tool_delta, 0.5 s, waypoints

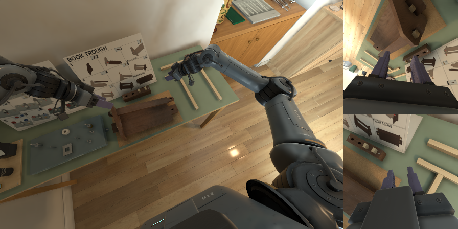R -18 572 471, -60 75 28, 46 4 89, 33. L -295 461 232, 38 91 16, -79 23 57, 50. Base. Camera 704, 0 93 36, 100 0 0

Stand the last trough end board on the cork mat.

R431693482455494551500 L500500500 B500500500
